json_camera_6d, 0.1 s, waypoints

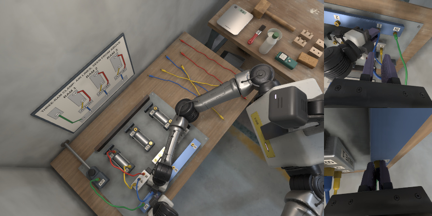R -40 423 1029, -26 74 62, 89 43 -14, 12. L -19 407 860, -17 15 97, -66 71 -23, 19. Base. Camera 1170, 0 -31 -95
{"right": {"position": [-0.040, 0.423, 1.029], "rotation": [0.367, -0.518, 0.773, 0.894, 0.427, -0.138], "gripper": 0.012}, "left": {"position": [-0.019, 0.407, 0.860], "rotation": [0.727, 0.686, 0.020, -0.664, 0.711, -0.230], "gripper": 0.019}, "base": [0.000, 0.000, 0.000]}

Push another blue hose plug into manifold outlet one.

{"right": {"position": [-0.040, 0.423, 1.027], "rotation": [0.357, -0.529, 0.770, 0.900, 0.414, -0.134], "gripper": 0.022}, "left": {"position": [-0.019, 0.408, 0.860], "rotation": [0.727, 0.686, 0.020, -0.665, 0.711, -0.231], "gripper": 0.019}, "base": [0.000, 0.000, 0.001]}
